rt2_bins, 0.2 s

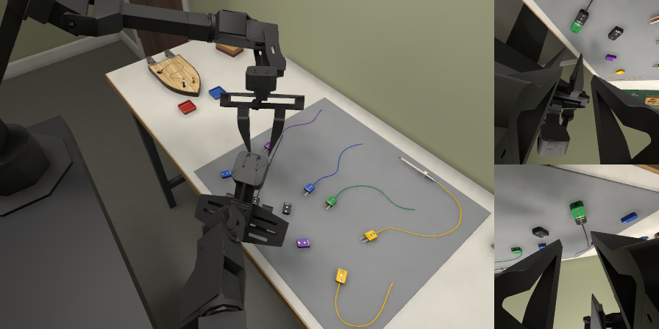R 419 121 56, 57 44 -69, -59 81 3, 32. L 474 180 129, -42 -54 -73, 78 -62 1, 32. Camera 243 -132 569, 34 52 -78, 83 -56 -1

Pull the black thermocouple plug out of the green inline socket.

0 131 133 114 124 127 129 131 128 128 128 128 128 128 131
